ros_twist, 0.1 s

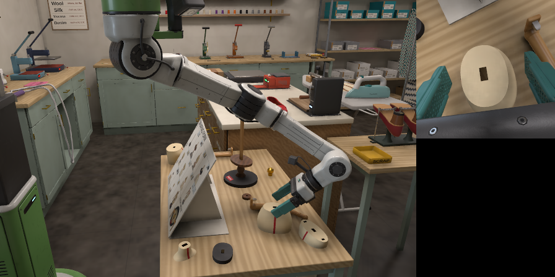R 737 -10 86, -69 25 -68, 34 94 0, 92. Base. Camera 399 -875 654, 12 93 -35, 99 -14 -1

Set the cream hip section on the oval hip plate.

twist: {linear: {x: -0.010, y: -0.001, z: -0.136}, angular: {x: 0.00, y: 0.01, z: 0.03}}
gripper: {position: 0.092}
cmd_vel: {linear: {x: 0.000, y: 0.000}, angular: {z: 0.00}}
